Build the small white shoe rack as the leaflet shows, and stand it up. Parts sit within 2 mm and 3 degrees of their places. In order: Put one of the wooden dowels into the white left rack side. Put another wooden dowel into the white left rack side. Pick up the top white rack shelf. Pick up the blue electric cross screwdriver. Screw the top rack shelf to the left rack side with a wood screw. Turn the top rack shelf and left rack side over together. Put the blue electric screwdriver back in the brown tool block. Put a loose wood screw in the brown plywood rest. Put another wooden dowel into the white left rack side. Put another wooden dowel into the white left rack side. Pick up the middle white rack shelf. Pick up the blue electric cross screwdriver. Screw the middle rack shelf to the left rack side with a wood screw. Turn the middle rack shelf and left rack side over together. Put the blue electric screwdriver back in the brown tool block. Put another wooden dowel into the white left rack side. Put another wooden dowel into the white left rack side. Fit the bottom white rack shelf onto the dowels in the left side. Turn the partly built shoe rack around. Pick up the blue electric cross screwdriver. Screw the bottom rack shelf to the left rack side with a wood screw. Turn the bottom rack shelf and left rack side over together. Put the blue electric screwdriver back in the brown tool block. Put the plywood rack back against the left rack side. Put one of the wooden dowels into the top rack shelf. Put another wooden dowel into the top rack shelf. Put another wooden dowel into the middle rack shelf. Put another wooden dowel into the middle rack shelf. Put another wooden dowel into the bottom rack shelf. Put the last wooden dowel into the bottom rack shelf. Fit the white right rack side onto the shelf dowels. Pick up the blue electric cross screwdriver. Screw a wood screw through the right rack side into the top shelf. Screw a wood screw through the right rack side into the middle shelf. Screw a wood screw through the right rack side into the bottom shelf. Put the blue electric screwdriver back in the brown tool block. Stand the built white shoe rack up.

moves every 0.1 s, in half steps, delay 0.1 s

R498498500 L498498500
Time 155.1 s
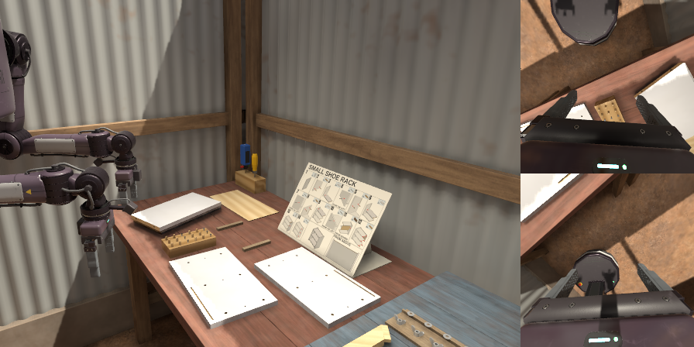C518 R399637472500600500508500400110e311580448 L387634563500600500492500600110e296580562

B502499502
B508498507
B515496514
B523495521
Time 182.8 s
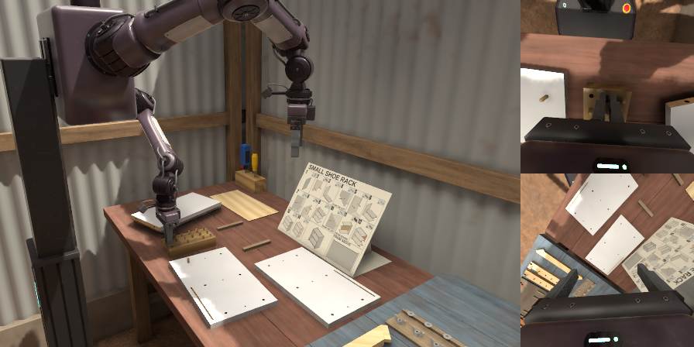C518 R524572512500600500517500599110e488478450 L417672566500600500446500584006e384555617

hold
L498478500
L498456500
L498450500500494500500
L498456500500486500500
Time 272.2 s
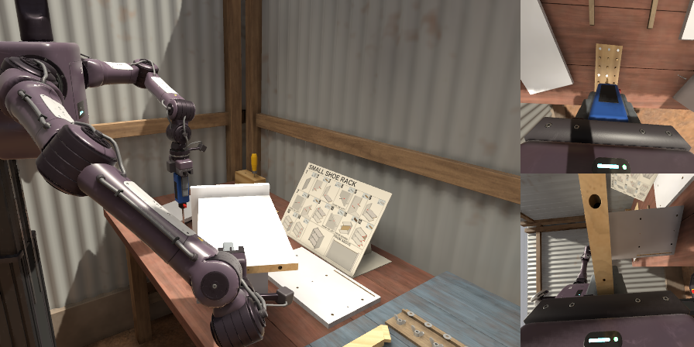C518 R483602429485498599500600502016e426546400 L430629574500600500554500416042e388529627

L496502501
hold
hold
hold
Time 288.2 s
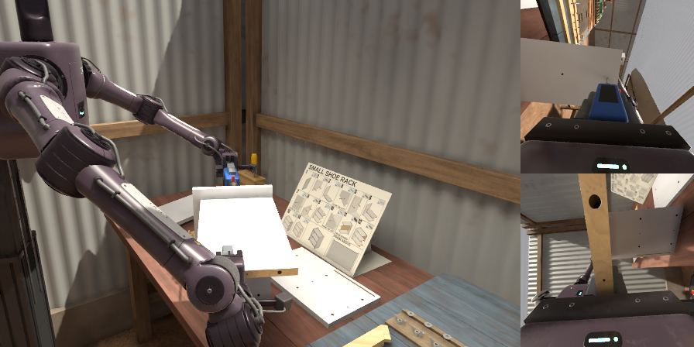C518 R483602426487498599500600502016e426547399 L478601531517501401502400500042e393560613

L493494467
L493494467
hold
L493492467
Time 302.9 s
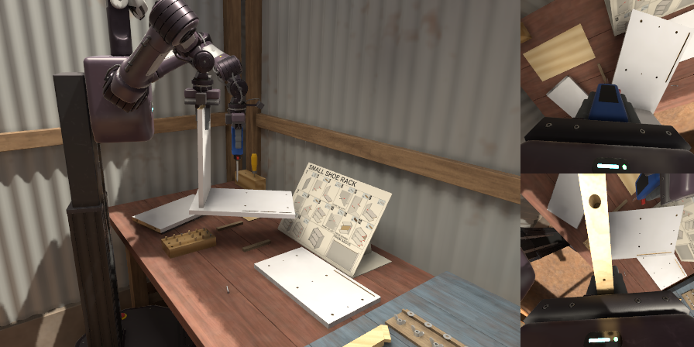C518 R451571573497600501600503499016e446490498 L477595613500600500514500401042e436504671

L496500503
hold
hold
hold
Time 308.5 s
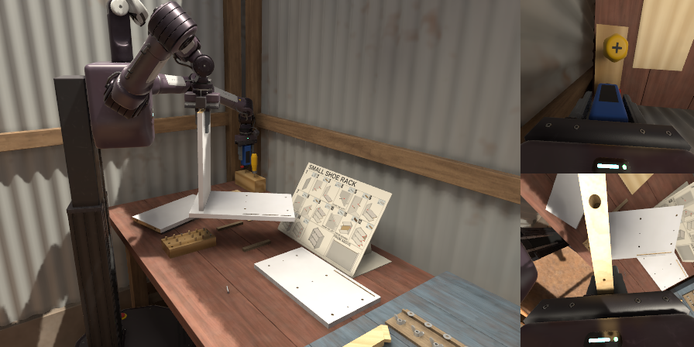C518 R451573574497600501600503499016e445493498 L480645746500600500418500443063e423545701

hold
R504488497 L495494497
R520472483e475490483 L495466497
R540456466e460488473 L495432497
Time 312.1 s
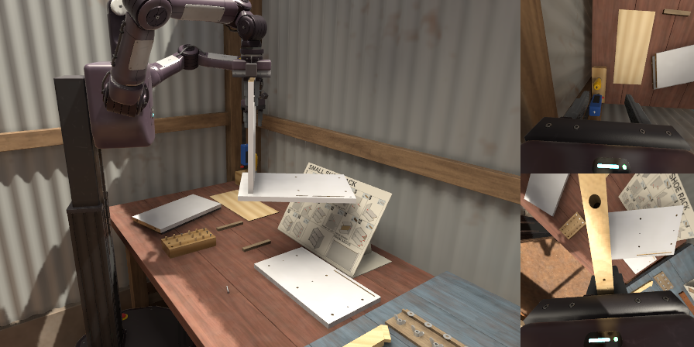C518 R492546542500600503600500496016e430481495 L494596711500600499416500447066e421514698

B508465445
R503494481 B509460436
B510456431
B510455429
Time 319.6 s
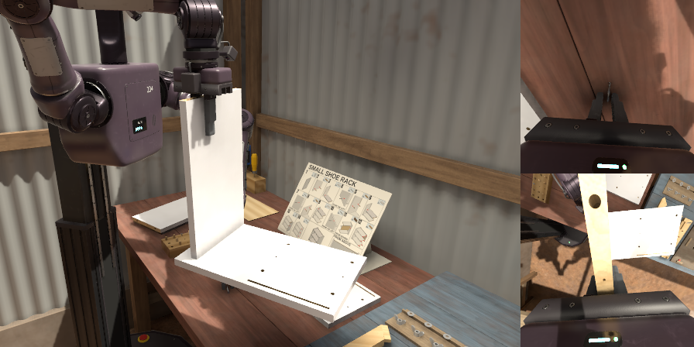C518 R471547448501600503587501451016e395480437 L475681511500600500402500478003e480565570

hold
hold
hold
L498470502
L499444504
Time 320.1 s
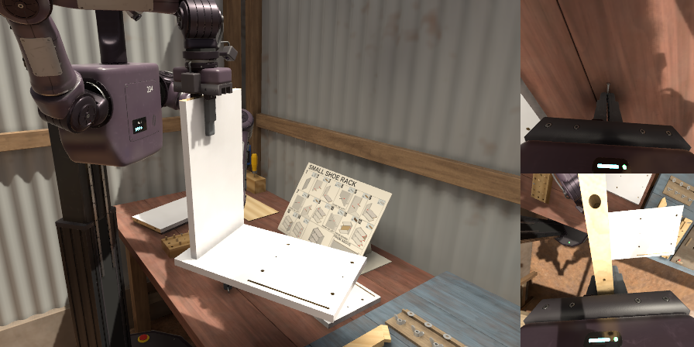C518 R471547448501600503587501451016e395480437 L474679511500600500402500478002e480564571

L498438516500498500500
L497452535502496500500
L495474569502490500500
L494494604500486500500e520482584
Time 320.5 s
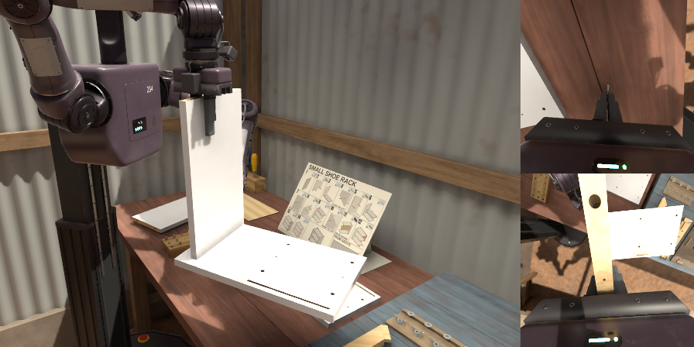C518 R471547448501600503587501451016e395480437 L474669519500600500403500475002e485558579

L495502626500484500500
L492502634500482500500
L493502636500482500500
L492504632500482500500e477496626
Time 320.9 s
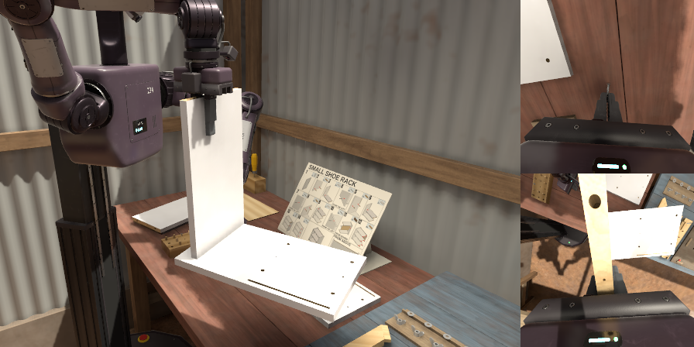C518 R471547449501600503587501451016e395481438 L474670543500600500407500464002e487555598

L492504632500482500500e462498632
L492504632500482500500e442504635
L493504626500482500500e434498622
L494504614500484500500e428496607
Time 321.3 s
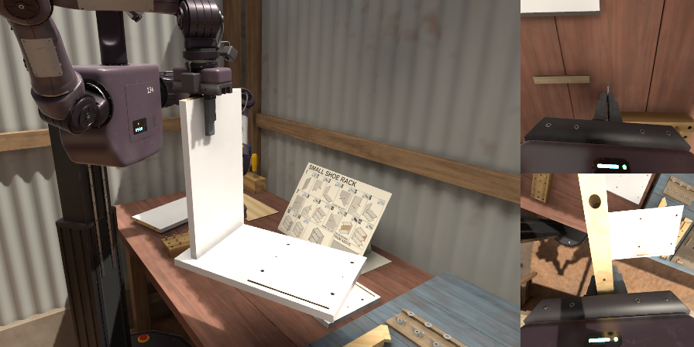C518 R471547449501600503587501451016e395481437 L472671575500600500414500450002e474554634

L495502594500488500500e438494577
L496504571502490500500
L497518539
L498532512
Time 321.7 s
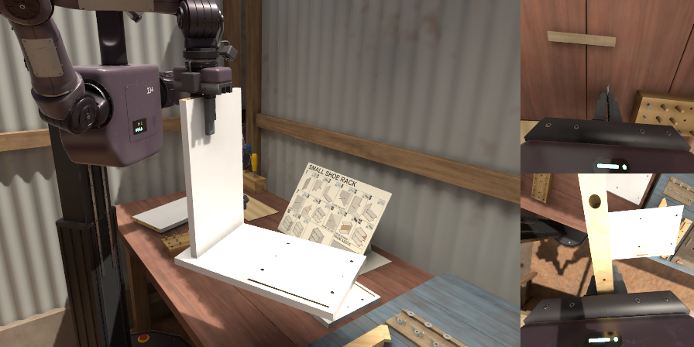C518 R471546449501600503587501451016e395481438 L472672590500600501418501443002e464552646

L498534500
L498530500
L498524500
L496518503
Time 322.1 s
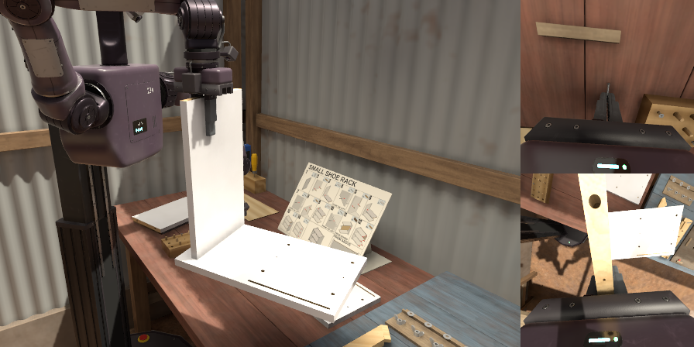C518 R471547449501600503587501451016e395481438 L472680591500600501417501444002e466556643

hold
hold
hold
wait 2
L498500500
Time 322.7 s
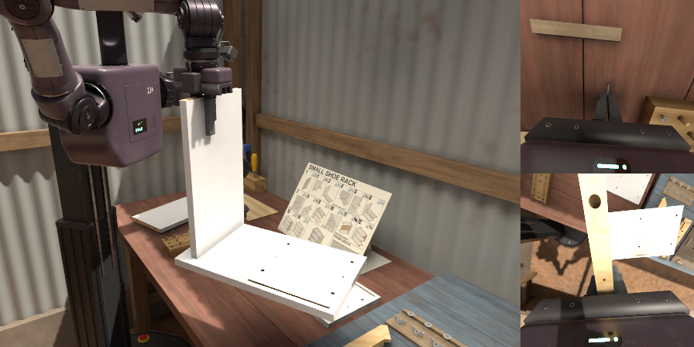C518 R471547449501600503587501451016e395481438 L472681591500600501417501444002e466557643

L498500498
hold
hold
hold
L498498502498500500518
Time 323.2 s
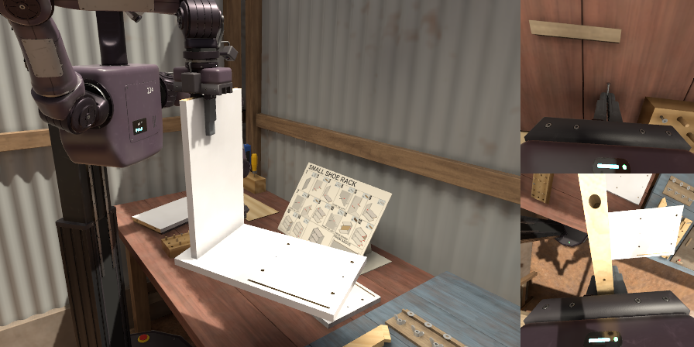C518 R471547449501600503587501451016e395481438 L472681590500600501417501444002e466557642

hold
hold
hold
hold
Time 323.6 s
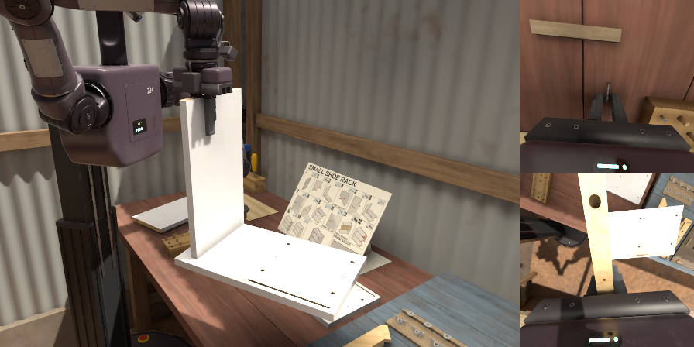C518 R471547449501600503587501451016e395481438 L472681590500600500417500444020e466557643

hold
R493498521499502492500 L498488500
R485516555499508490500 L496468501
R477530582501512492500 L496456503
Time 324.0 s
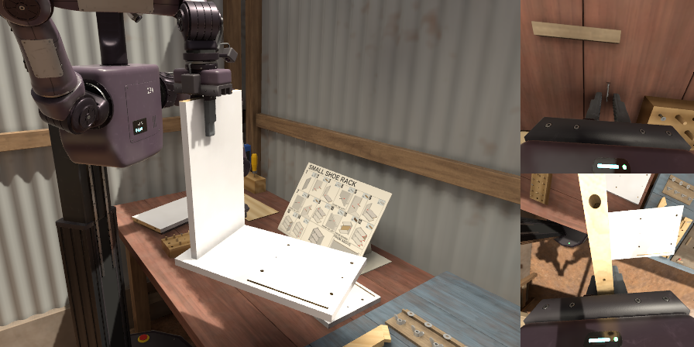C518 R470549454502600501585498447016e394482436 L472678590500600500417500444020e465555644

R471534597503512494500 L498454502
R470538601503512495500e528508500 L498460502
R473540599501512496500e538502509 L498470502
R475540596499512494500e540502511 L498482502
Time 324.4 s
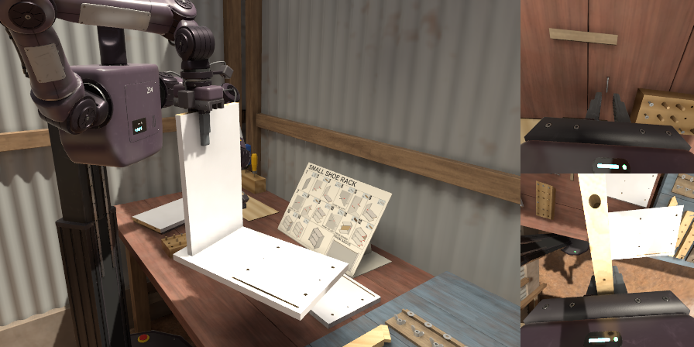C518 R465558472501600502579500439016e396484433 L472670590500600500417500444020e463552647

R475540596499512492500e545502518
R473540597499512492500e552502525
R471540597499512494500e557500534
R471540595499514494500e563498546
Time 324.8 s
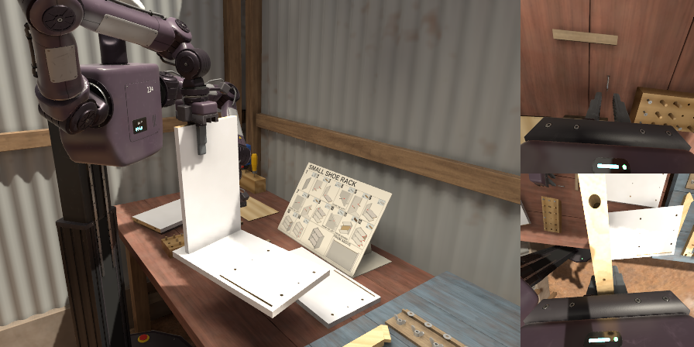C518 R459571496501600501571500429016e409485438 L472669591500600500417500444020e462551648

R471540595499514494500e568498555
R473542595497512494500e572498567
R473542597497512494500e571500579
R473540595497514494500e569504587
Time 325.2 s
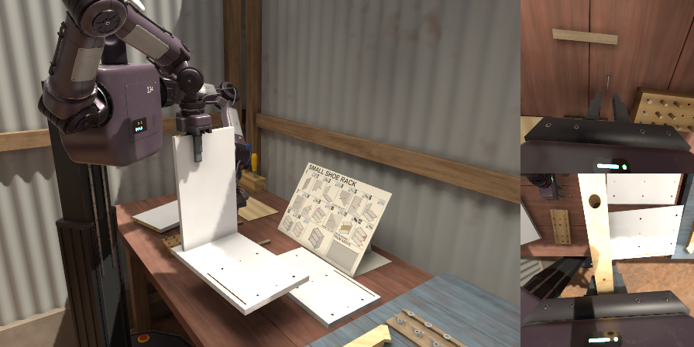C518 R453582517501600501562500421016e425486450 L472669591500600500417500444020e462551648

R473540595497514494500e565508594
R472540591497512494500e558512597
R475538584497510494500e548516596
R479532569497510494500e548532582
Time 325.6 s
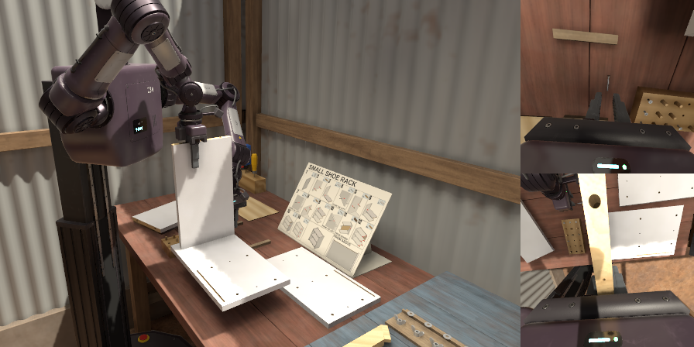C518 R447593538500600501553501415016e439490469 L472669591500600500417500444020e462551648

R483524553495508495500e558562555
R490520530495504495500e551568535
R495522509e531546522
R498524498e514522516
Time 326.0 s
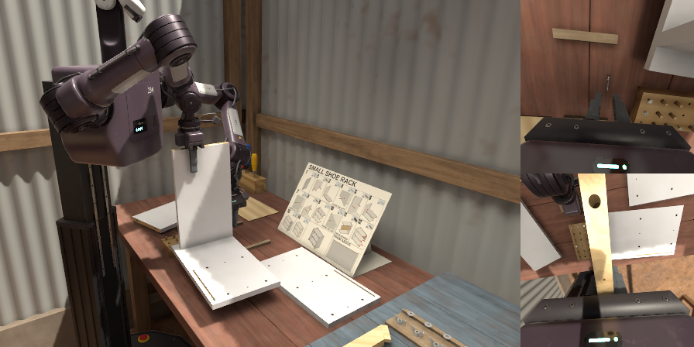C518 R445599547501600501549501413016e448501476 L472669591500600500417500444020e463551648

R495522495e507508519
R495512495e503500522
R498500498e499492520
Re496488515
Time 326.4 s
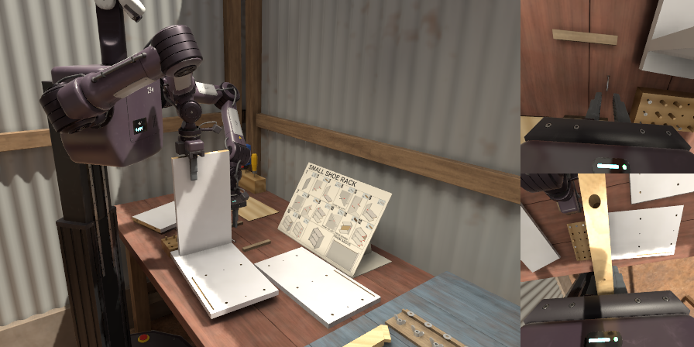C518 R445605546500600501549501413016e451506477 L472669591500600500417500444020e462551648

Re495490511 L498498498
R499488494493500493500e497490510
Re498490514
Re495488511
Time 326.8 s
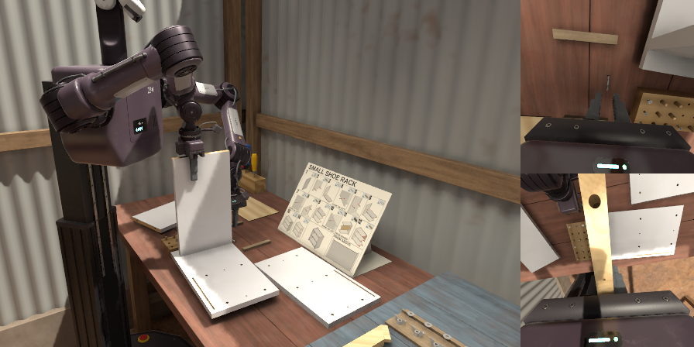C518 R445604546500600500549500413016e451506477 L472669591500600500417500444020e463551648

R498492500495500495500e497488508
Re497490508
Re495488507
R499490496493500493500e497486510
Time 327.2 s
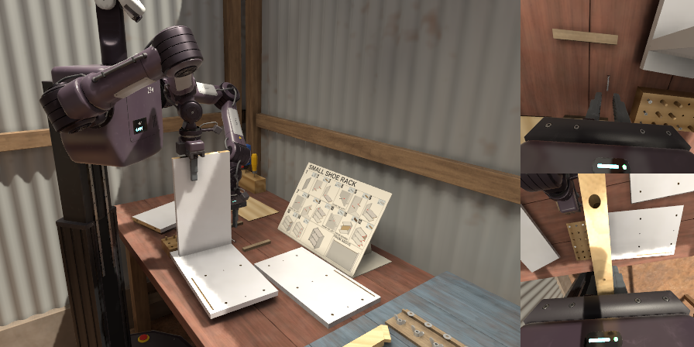C518 R445605546499600500549501413016e452507478 L472669591500600500417500444020e463551648

Re495486509
Re495488507 L495498497
R498490498e497486506
Re495488505
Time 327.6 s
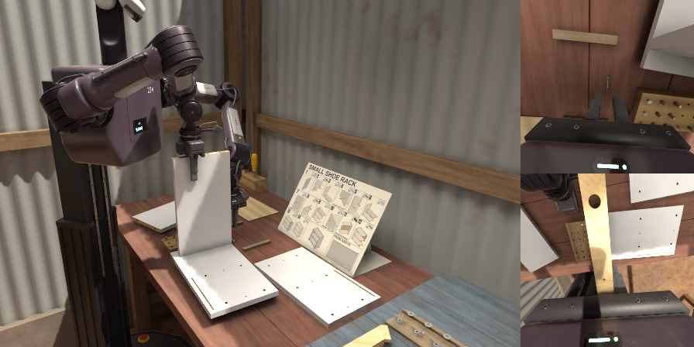C518 R445605546499600500549500413016e451506478 L472669590500600500417500444020e463551647

Re497488508
Re495488507
Re495488507
Re495488505 L498498498
R500492498e499488504
R499504496495500495500e501496504
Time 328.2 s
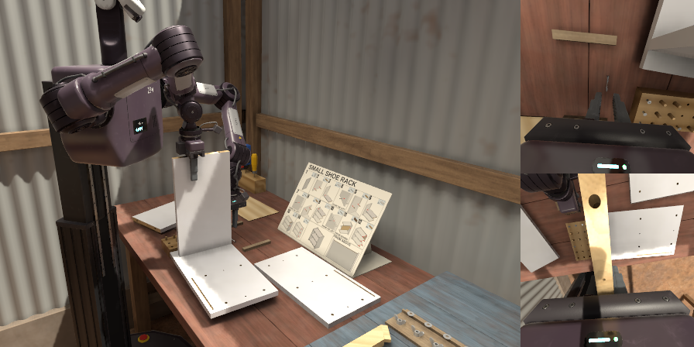C518 R445605546499600500549500413016e451506478 L472669590500600500417500444020e463551647

R499516496495500497500e505504505
R497518496495502497500e507506505
R497514496495502497500e505502505
R497510496e503498510
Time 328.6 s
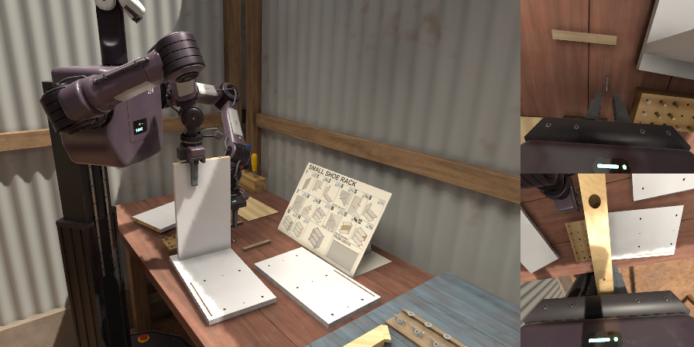C518 R445610546498600502549502413016e453510478 L472669590500600500417500444020e463551648

R497508496e503496510
R498506498498500498500e504498501
R498506498e504500497
Re499500494
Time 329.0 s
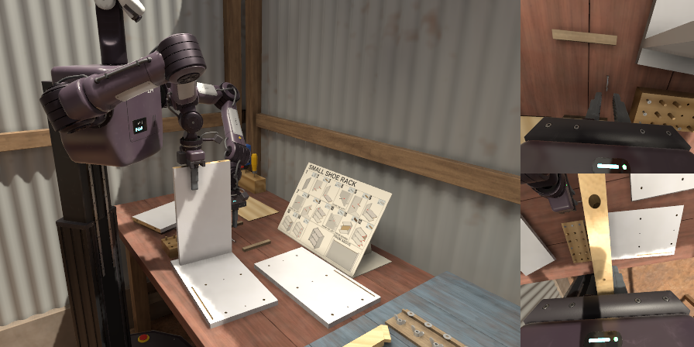C518 R445612546499600500549500413016e453510480 L472669590500600500418500443020e463551647

Re501502496
Re499502494
Re501502492
Re501502494
Re501502494
R498490498495500495500
hold
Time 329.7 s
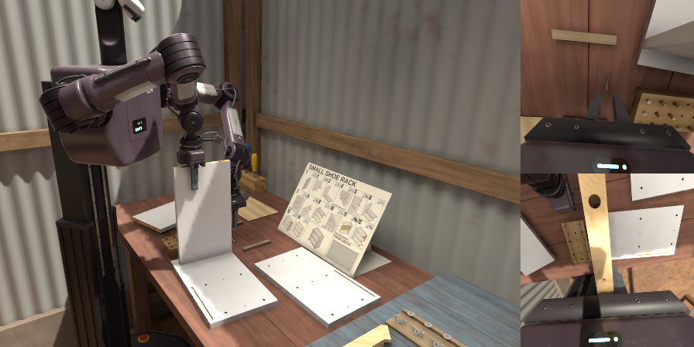C518 R445612546499600499549500413016e453510480 L472669590500600500417500444020e463551647

hold
hold
hold
R498500498500500500520
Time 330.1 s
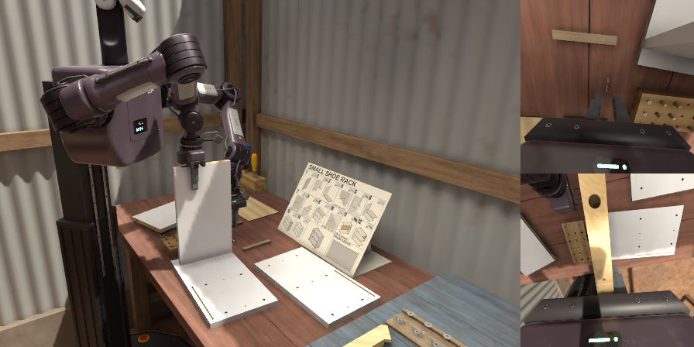C518 R445612546499600499549500413016e453510480 L472669590500600500417500444020e463551647

hold
hold
hold
hold
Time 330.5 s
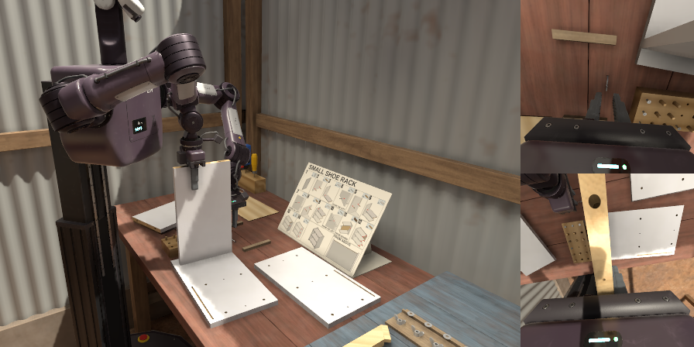C518 R445612546499600500549500413019e453510480 L472669590500600500417500444020e463551647

hold
R496492499502500502500 L498486498
R495472497505500503500 L502454498502500498500
R495452497 L517428504
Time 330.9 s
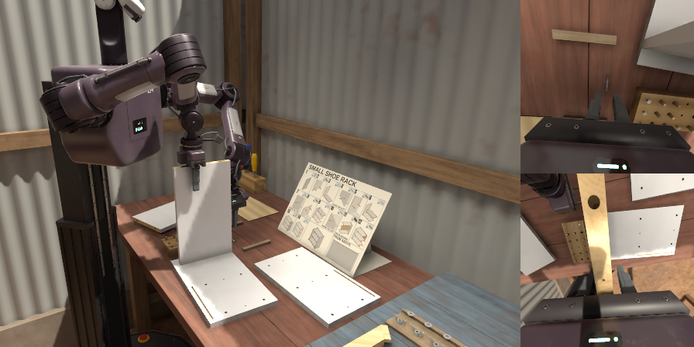C518 R446612546499600500549501413036e453510479 L472668590500600500417500444020e463551648

R495438497 L545428522
R498432498 L574442542
R498430500e480464487 L592464554
R498440500e480466489 L599482557
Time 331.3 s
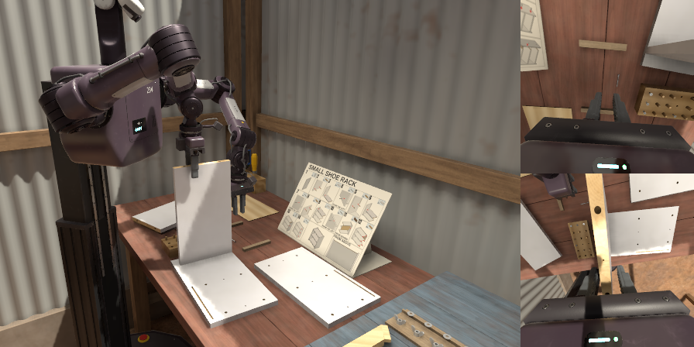C518 R445597546498600502549502413036e449503474 L484653596501600500417501444020e457544653

R498466498 L603492556
L602496554
L602498554
L588498550
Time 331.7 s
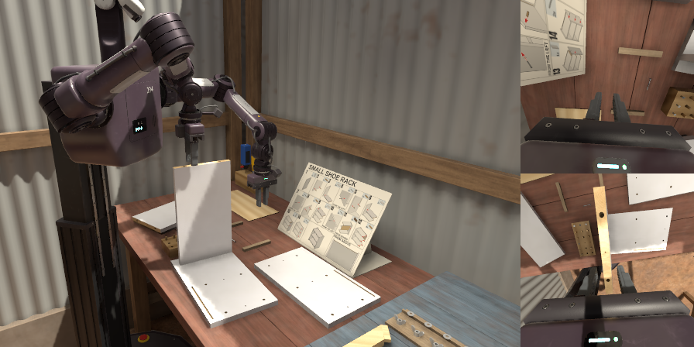C518 R445591546498600501549502413036e448500473 L507652609500600500417500444020e461543650

L548496528
L511496507
hold
hold
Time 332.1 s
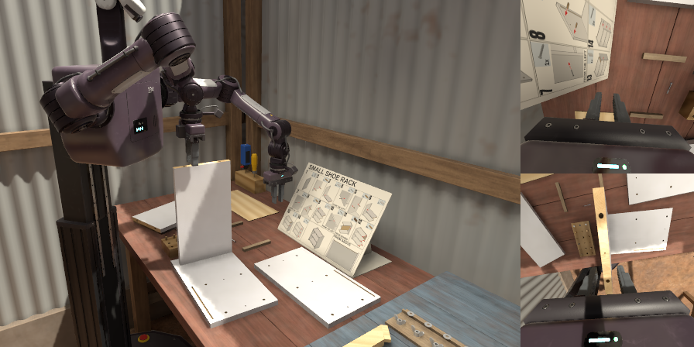C518 R446591546498600501549502413036e448500473 L517652615500600500417500444020e463543649

hold
hold
R502500498 L500500500
hold
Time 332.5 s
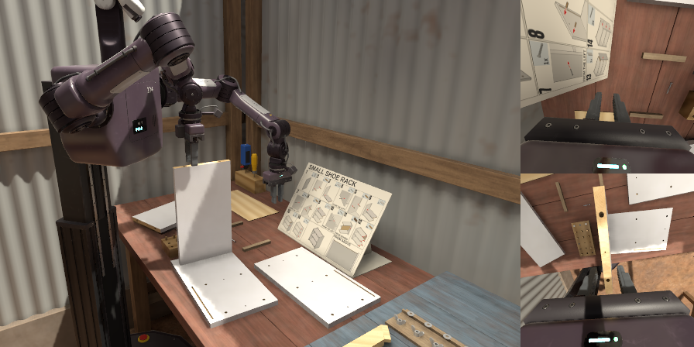C518 R445591546498600501549502413036e448501473 L516652614501600501417501444020e463543649

hold
L496498499
hold
hold
R498494498 L498492500e505486495
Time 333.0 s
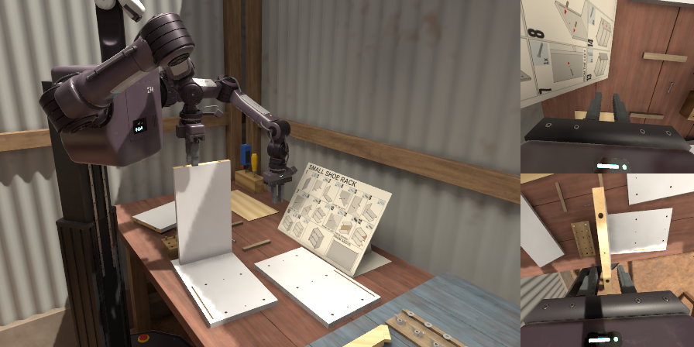C518 R446591546498600501549502413036e448501473 L516652615501600501417501444020e463543649

R498480498e500482502 L498478500e505476495
R498464498e500468500 L498462498e504466497
R496452499e498460500 L496452499e502460498
R496450499e498458500 L498448498e502460500
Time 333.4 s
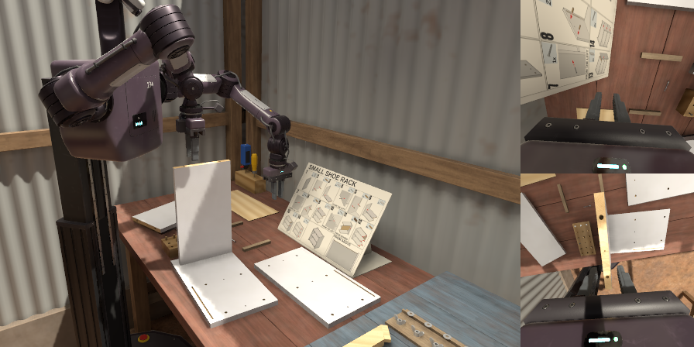C518 R446584546498600501549502413036e447494473 L516645615501600501417501444020e463536649

R496458499e500460500 L498456498e502462498
R498460498e502462502 L496460499e503462495
R498458498e502460502 L498458498e504460497
R498456498e500458502 L498456498e504458497
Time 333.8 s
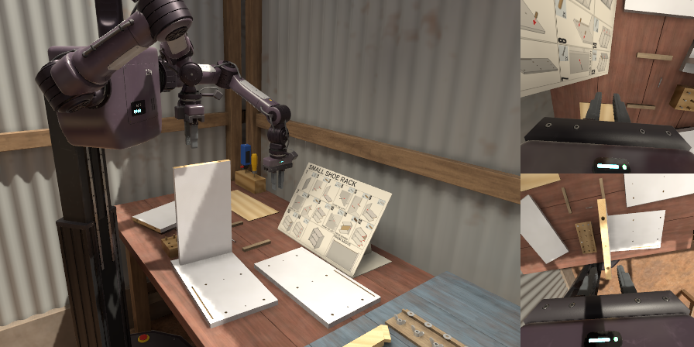C518 R446575546498600501549502413036e447485473 L516635615501600501417501444020e462527649

R496460499e500460502 L498460498e505460495
R496472499e505466503 L496470499e507464493
Re505482503 Le507480493
hold
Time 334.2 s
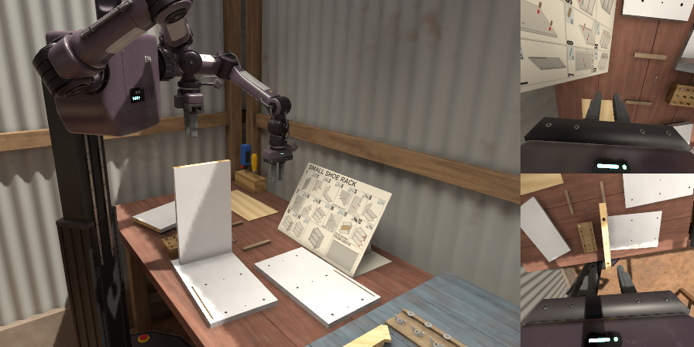C518 R446569546498600501549502413036e448478473 L516629615501600501417501444020e463520648

hold
L500494498
hold
L492498497500498500500
